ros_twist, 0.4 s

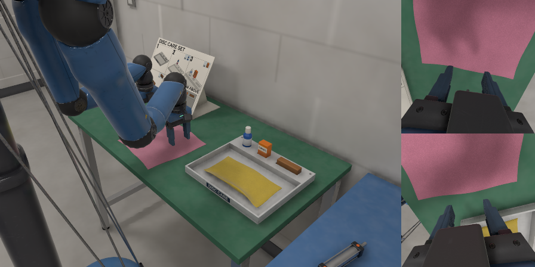R 444 106 87, 3 0 -100, 100 6 3, 58. L 432 329 87, 3 -1 -100, -100 -5 -3, 58. Base. Camera -71 -812 766, 47 71 -53, 83 -56 -1

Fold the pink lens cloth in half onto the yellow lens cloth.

right_twist: {linear: {x: -0.005, y: 0.055, z: -0.003}, angular: {x: -0.01, y: 0.04, z: -0.02}}
right_gripper: {position: 0.058}
left_twist: {linear: {x: -0.003, y: 0.056, z: -0.003}, angular: {x: -0.01, y: 0.06, z: -0.02}}
left_gripper: {position: 0.058}
cmd_vel: {linear: {x: 0.000, y: 0.000}, angular: {z: 0.000}}
